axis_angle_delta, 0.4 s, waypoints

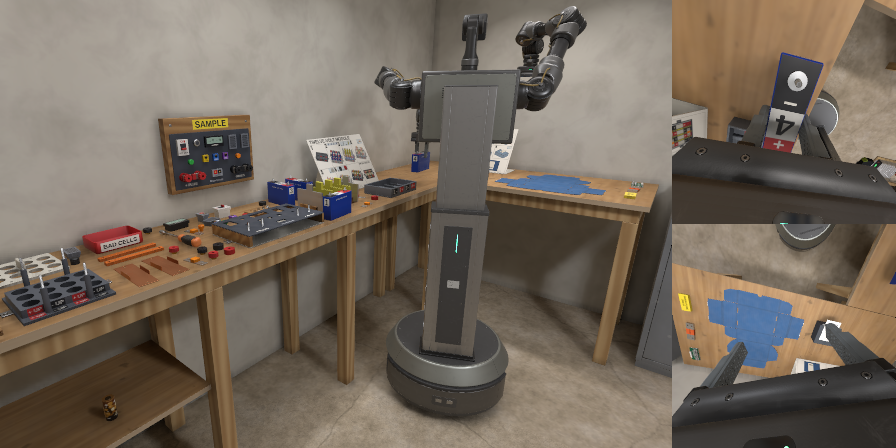R 536 -307 1332, 0 0 -100, 0 100 0, 110. L 526 184 1011, 0 0 -100, -37 -93 0, 40. Base. Camera -1724 93 1321, 92 23 -30, 24 -97 0

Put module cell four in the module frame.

right position: -0.2 0.0 0.0; rotation: -0.20 -0.98 -0.06 0.1
left position: -7.1 5.2 2.4; rotation: 0.01 0.00 1.00 44.0; gripper: 3.0
base: 0.0 0.0 0.0
